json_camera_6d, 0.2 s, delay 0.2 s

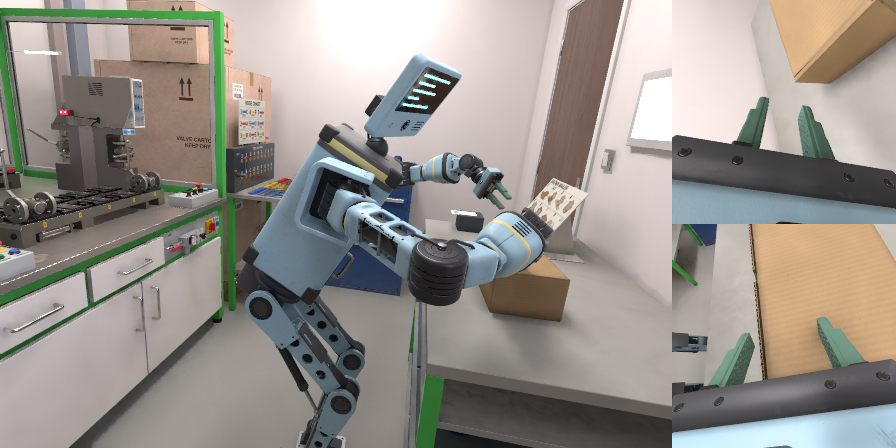R 456 101 1075, 11 42 90, 98 9 -17, 73. L 584 -78 1386, 34 71 -62, -27 70 66, 35. Base. Camera 485, 6 -96 -26
{"right": {"position": [0.456, 0.101, 1.075], "rotation": [0.154, -0.903, 0.400, 0.982, 0.094, -0.166], "gripper": 0.073}, "left": {"position": [0.584, -0.078, 1.386], "rotation": [-0.901, 0.057, -0.430, -0.270, 0.702, 0.659], "gripper": 0.035}, "base": [0.000, 0.000, 0.000]}

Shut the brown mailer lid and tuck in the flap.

{"right": {"position": [0.453, 0.109, 1.077], "rotation": [0.167, -0.897, 0.409, 0.982, 0.114, -0.151], "gripper": 0.070}, "left": {"position": [0.585, -0.077, 1.385], "rotation": [-0.901, 0.054, -0.431, -0.273, 0.701, 0.659], "gripper": 0.035}, "base": [0.000, 0.000, -0.001]}
